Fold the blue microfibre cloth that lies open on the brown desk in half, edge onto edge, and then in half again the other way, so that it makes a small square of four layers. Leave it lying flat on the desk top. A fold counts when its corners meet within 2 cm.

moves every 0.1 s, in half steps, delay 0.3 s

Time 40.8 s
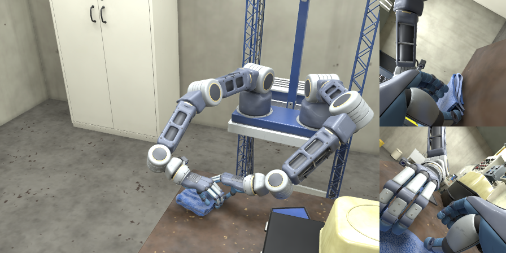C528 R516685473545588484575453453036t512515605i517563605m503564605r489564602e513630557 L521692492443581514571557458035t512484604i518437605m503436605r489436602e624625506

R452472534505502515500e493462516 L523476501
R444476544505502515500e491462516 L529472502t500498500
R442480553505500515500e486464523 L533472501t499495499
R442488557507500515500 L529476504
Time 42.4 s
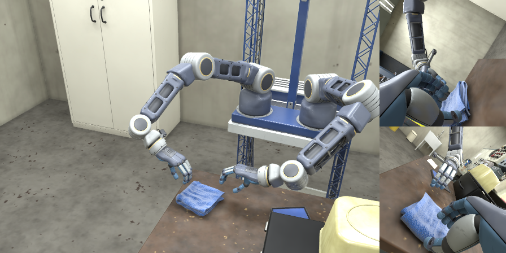C528 R492681499523597490581475447036t512515605i517563605m503564605r489564602e506610571 L531684492443581514571557458036t513485604i518437605m503436605r489436602e633617508

R529514523481506516500 L478516504
R529514523481506516500 L479514508
R527514523480506514500 L481512508
R527514521480506514500 L485510507
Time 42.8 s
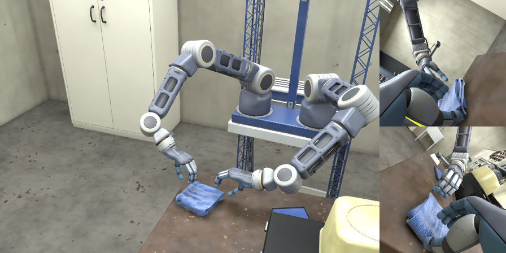C528 R497684503514597478581477447036t512515605i517563605m503564605r489564602e507600577 L527688493443581514571557458036t513485604i518437605m503436605r489436602e630620507

R524512517484504513500 L491508506e487508499
R519508514488504511500 L497508505e492504500
R512504510
hold
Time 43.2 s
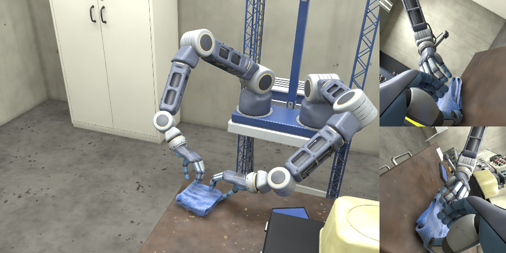C528 R502687507501593464582478446036t512515605i517563605m503564605r489564602e507593585 L523691494443581514571557458036t513485604i518437605m503436605r489436602e626623506

hold
hold
R502502502503500505500 L502500502
R502506500506500509500 L502502500
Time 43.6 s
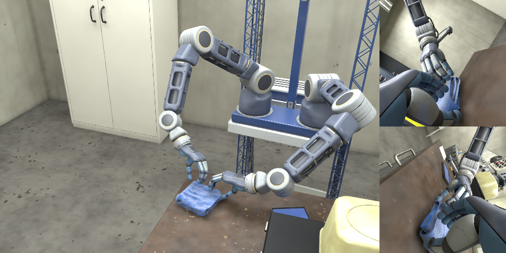C528 R504688508498592461582479446036t512515605i517563605m503564605r489564602e506591589 L522692494443581514571557458036t512485604i518437605m503436605r489436602e625624506

R504508499506500511500
R504510499507500513500
R504510499509500512500 Lt500503500
R502510500506500511500
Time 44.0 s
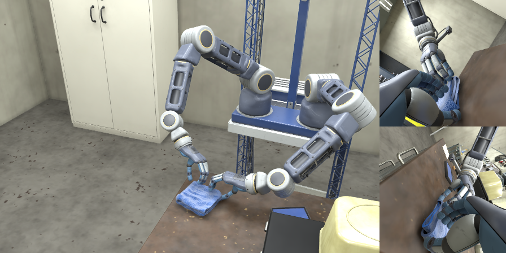C528 R504689508494593463582484446036t512515605i517563605m503564605r489564602e507591587 L523692494443581514571557458034t513483604i518437605m503436605r489436602e626624506

R502512502504500507500
R500514502
R497508505 L500500502t500504501
R493502506
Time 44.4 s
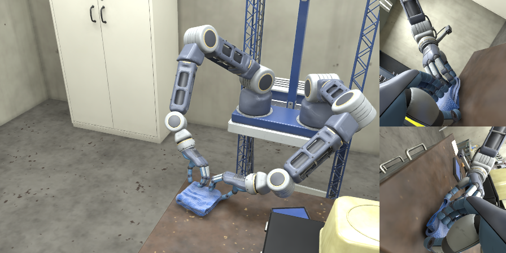C528 R504692507486594468583494445036t512515605i517563605m503564605r489564602e510589585 L523692494443581514571557458035t513483604i518437605m503436605r489436602e625624506

R491500508m501499500
R491502508i501500500
Lt500505500
R496500503
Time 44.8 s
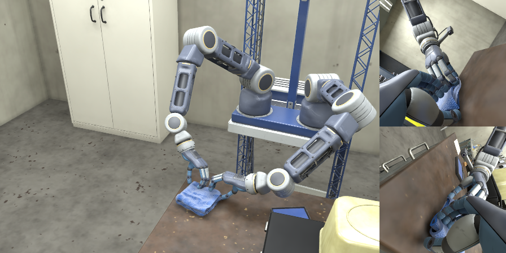C528 R504693508486594468583494445037t512515605i517564605m503565605r489564602e509590584 L523692494443581514571557458035t513484604i518437605m503436605r489436602e625624506

R498492502m500498500
R498484502e511490496 Lt500505501
R498472502497500495500
R498462502494500491500 Lt500506501
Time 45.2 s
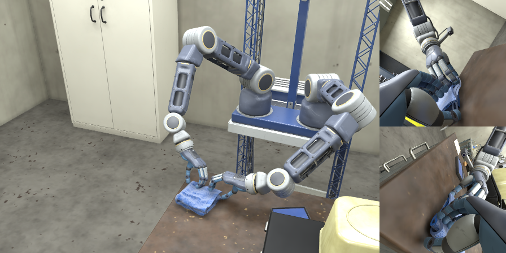C528 R502693508486594468583494445037t513515605i518564605m504565605r489564602e509590585 L523692494443581514571557458035t513484604i518437605m503436605r489436602e625624506

R497472505 L500502502
Rm500501500
hold
hold
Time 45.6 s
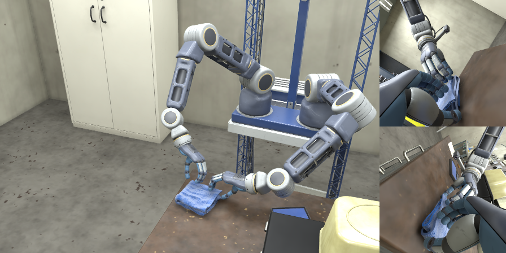C528 R502688509489594466583490445036t513515604i518564605m504563605r489564602e510588586 L523692494443581514571557458035t513484605i518437605m503436605r489436602e625624506

L514486497t500506500
L525468495t500507500
L532456495t500502500
L530460498t500497500
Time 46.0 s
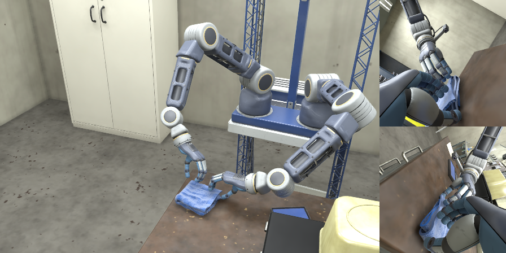C528 R502687509489593466583490445036t513515604i518564605m503564605r489564602e510587587 L523692494443581514571557458036t513485605i518437605m503436605r489436602e625624506

L520474500t500496500
Lt500496500
hold
hold
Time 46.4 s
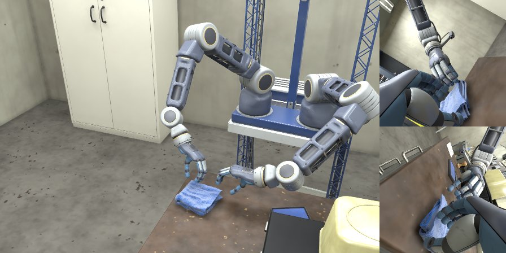C528 R502687509489593466583490445036t513515604i518564605m503564605r489564602e510587587 L528685493443581514571557458040t513489605i518437605m503436605r489436602e631618507

R498492488503498493500 L491506498
R490484473507498486500 L482514493
R486480460510496480500 L476520493
R484476454511496475500 L474522495
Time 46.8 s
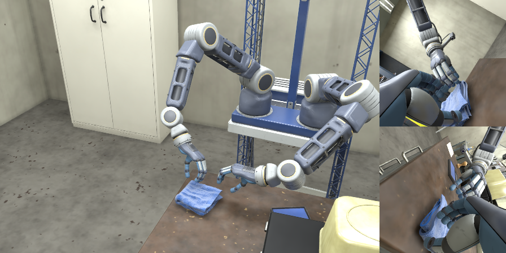C528 R502687509490594466583489445036t513515604i518564605m503564605r489564602e510587587 L529684493443581514571557458036t513485605i518437605m503436605r489436602e631617508

R488476451513494473500 L477520499
R493480448511494473500 L482514504
R503488446511492473500 L487508507
R515496446508492472500 L489502506
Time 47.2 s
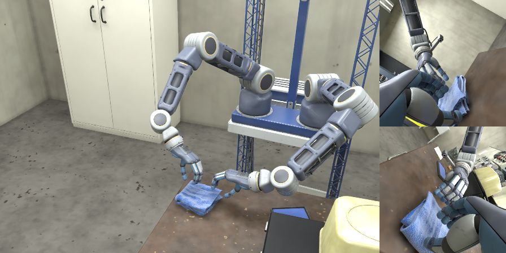C528 R499683500506596474582480447036t513515604i518564605m503564605r489564602e510594579 L524689491443581514571557458036t513485605i518437605m503436605r489436602e627621507

R528502447506492472500 L489500506
R540506449505494473500 L491502506
R558512453501494477500 L496506503
R566518464498496482500 L500508502
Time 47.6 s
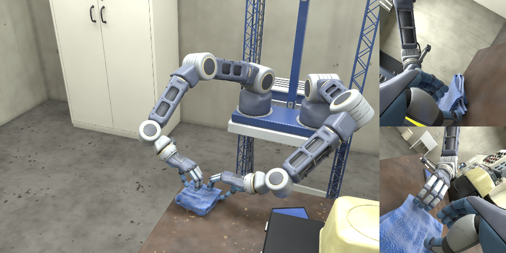C528 R501681488528594482580467449036t513515604i518564605m503564605r489564602e508609569 L521691492443581514571557458036t513485605i518437605m503436605r489436602e624624506

R558524476497498486500
R542530485496498493500
R521526494497500496500
R508518498
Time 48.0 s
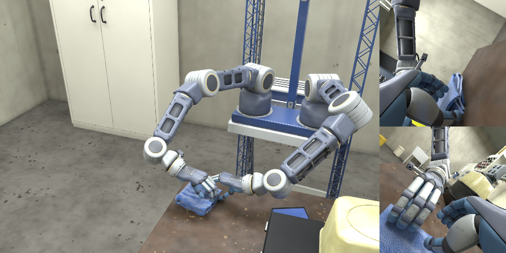C528 R514684479543589485575455452036t513515604i518564605m503564605r489564602e510623561 L520692492443581514571557458036t512484605i518437605m503436605r489436602e623625506

R499508496 L500500502
R498502490 Lt501501499
R496500489
R496500489 Lt501502500
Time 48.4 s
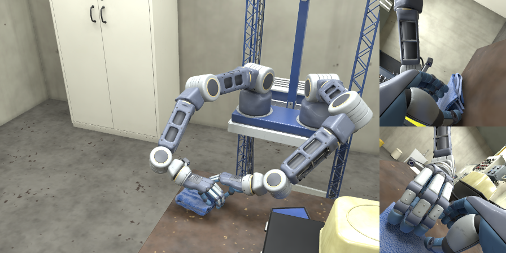C528 R518690477545588484574453453036t513515604i518564605m503564605r489564602e511627559 L520692492443581514571557458035t512484605i518437605m503436605r489436602e623625506

R495500487
R496498489t498499500
R498498492
Rt498498500 Lt501502500
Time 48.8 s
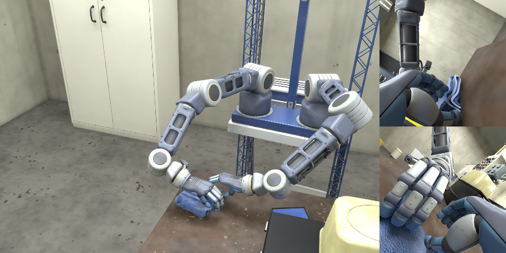C528 R517690475545588484574453453035t514516604i518564605m503564605r489564602e512631557 L520692492443581514571557458035t512484604i518437605m503436605r489436602e623625506

R502492502
R501482504
R500472502
R502470502 Lt501503501
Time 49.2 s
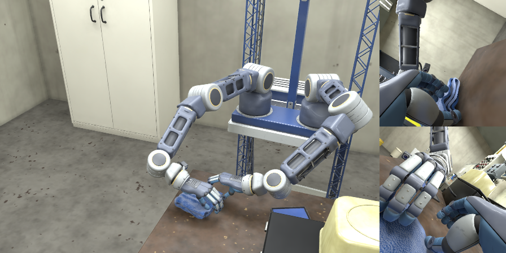C528 R516690473545588484574453453035t513516604i518564605m503564605r489564602e513634556 L520692492443581514571557458036t513484604i518437605m503436605r489436602e623625506

R502480502
Rt501501500
hold
hold
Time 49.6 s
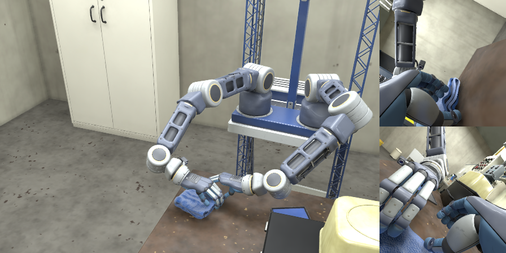C528 R516685473545588484574453453037t512514604i518564605m503564605r489564602e513631556 L520692492443581514571557458036t513484604i518437605m503436605r489436602e623625506

L514492499
L526484497
L531474492t500501500
L531470492t499499500
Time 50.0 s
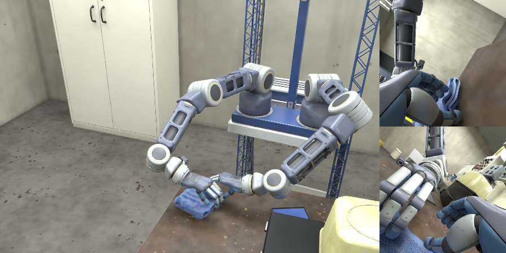C528 R516685473545588484574453453036t513515604i518564605m503564605r489564602e513630556 L520692492443581514571557458036t513485605i518437605m503436605r489436602e623625506

L529468490
L523472491t500498500
L513482495
hold
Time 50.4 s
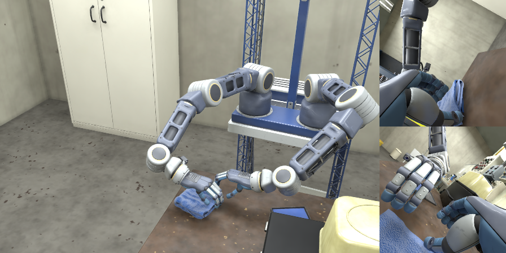C528 R516685473545588484574453453036t513515604i518564605m503564605r489564602e513630556 L527687490443581514571557458038t513486605i518437605m503436605r489436602e628621507

hold
hold
R490482510501500506500 L508488500497502495500
R475466519502502512500 L516476497495502485500
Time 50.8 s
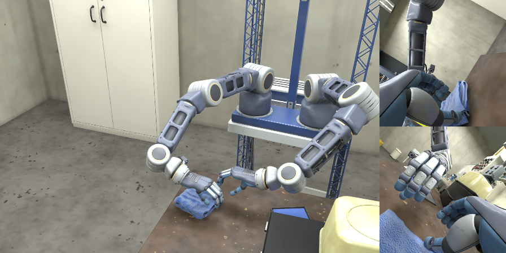C528 R516685473545588484574453453036t513515604i518564605m503564605r489564602e513631556 L529684489443581514571557458036t513485605i518437605m503436605r489436602e630618507

R460454535503504516500 L523466493495502476500
R451454547506504519500 L527464492494502473500
R443462561506506519500e493426536 L531464492494500473500
R443472569504508518500 L533470491495498476500
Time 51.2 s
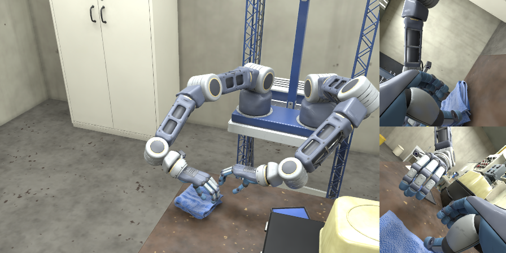C528 R512680476540590484576458452036t513515604i518564605m503564605r489564602e512626558 L531681489449585513574551456036t513485605i518437605m503436605r489436602e629614509

R444478573504508518500 L533476491497496478500
R447480570504508518500 L531478494498496480500
R455484558505506513500 L524480495499496484500
R468488543504504509500 L518486498500496488500
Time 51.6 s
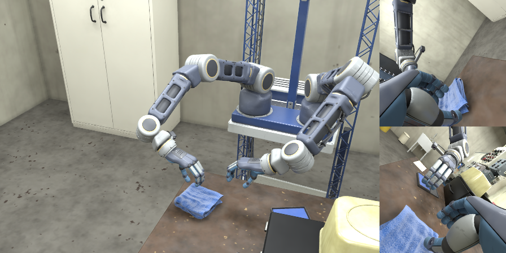C528 R500673489527595486579470446036t513515604i518564605m503564605r489564602e510610566 L538675486466594509582535455036t513485605i518437605m503436605r489436602e626600514

R484494524501502506500 L510492500498498492500
hold
R500498502
hold
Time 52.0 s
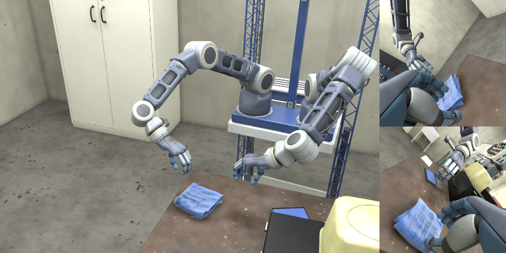C528 R491671499518598488579478443036t513515604i518564605m503564605r489564602e509600574 L543672485476597508587525457036t513485605i518437605m503436605r489436602e625594518

hold
hold
hold
hold
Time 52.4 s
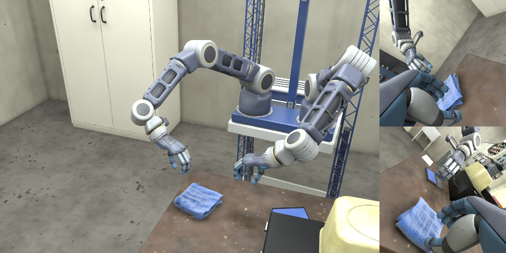C528 R491671500517598487579479442036t513515604i518564605m503564605r489564602e509599575 L543672485477597507587524457036t513485605i518437605m503436605r489436602e624593519

R500498502
hold
hold
hold
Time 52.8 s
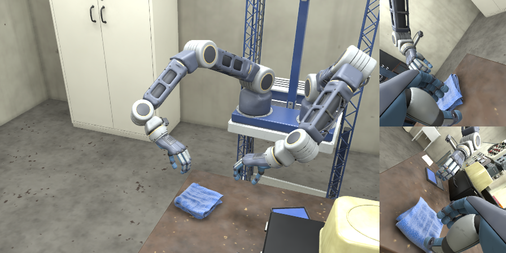C528 R491671500517598487579479442036t513515604i518564605m503564605r489564602e509599575 L543672485477597507587524457036t513485605i518437605m503436605r489436602e624593519

hold
hold
hold
hold
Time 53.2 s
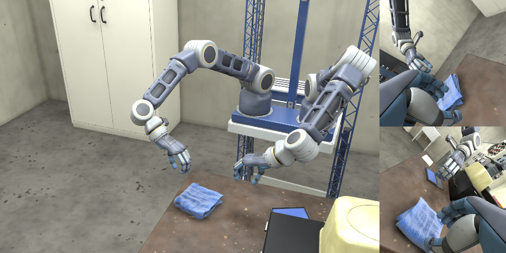C528 R491671500517598487579479442036t513515604i518564605m503564605r489564602e509599575 L543672485477597507587524457036t513485605i518437605m503436605r489436602e624593519

hold
hold
hold
hold
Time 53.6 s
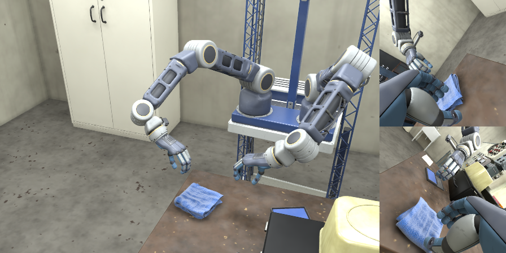C528 R491671500517598487579479442036t513515604i518564605m503564605r489564602e509599575 L543672485477597507587524457036t513485605i518437605m503436605r489436602e624593519

done
